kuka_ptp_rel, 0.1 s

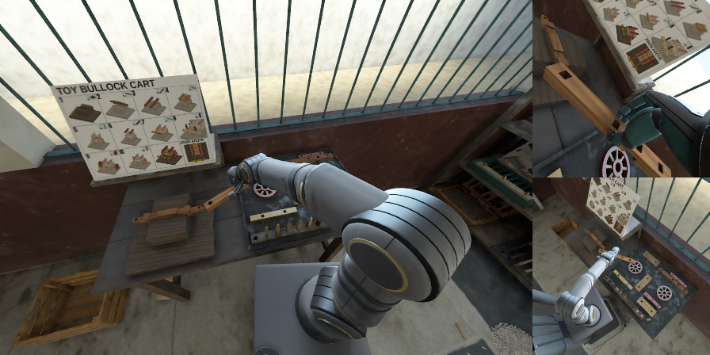R joints -61 -1 -27 123 3 18 -7, 409 248 946, 7 1 -100, 79 61 6, 19, tips 13 22 105, 17 54 106, 3 55 105. Torso joints 479. Base. Camera 17 157 1448, 65 -2 -76, -3 -100 0

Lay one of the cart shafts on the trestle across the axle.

PTP_REL {A1 0.03, A2 1.81, A3 1.39, A4 -1.50, A5 6.60, A6 0.65, A7 -7.61}
GRIP(4.4)
